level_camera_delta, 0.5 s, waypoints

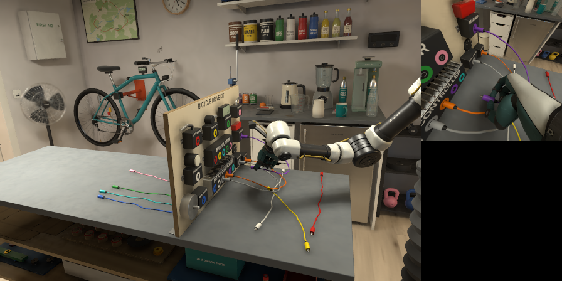R 156 466 1112, -49 87 7, 41 16 90, 1, tips 18 35 106, 19 56 108, 6 45 63, -10 42 56, -22 42 51. Base. Camera 560, -2 29 96, 100 5 0

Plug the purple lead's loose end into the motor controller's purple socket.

R449529524500507500499t501511494i502490494m500500500r499500501l500500500 B500500500
